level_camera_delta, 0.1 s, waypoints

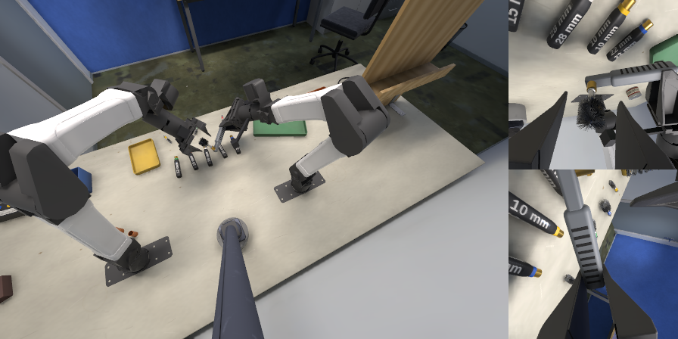R -120 524 464, -78 53 34, -57 -82 -4, 21. L -179 505 377, 67 74 -4, 51 -42 74, 59. Camera 626, 0 88 47, 100 0 0

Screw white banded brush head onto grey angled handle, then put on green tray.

R500500500501499501495 L499503499487481498499
